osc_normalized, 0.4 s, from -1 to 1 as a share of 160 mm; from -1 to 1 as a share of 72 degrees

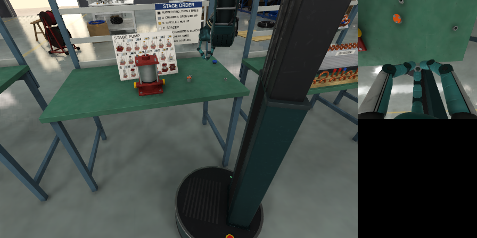R 173 -441 979, 0 0 -100, -99 14 0, 12, tips 0 -13 152, 13 8 151, -12 7 152. Base. Camera 64 584 1328, 21 -76 -62, -97 -25 -3

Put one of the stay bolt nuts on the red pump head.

[0.628, 0.199, 0.148, 0.008, 0.003, 0.317, 1.00, 0.000, 0.000, 0.000, 0.000, 0.000, 0.000, 0.000, 0.000, 0.000, 0.000, 0.000, 0.000]
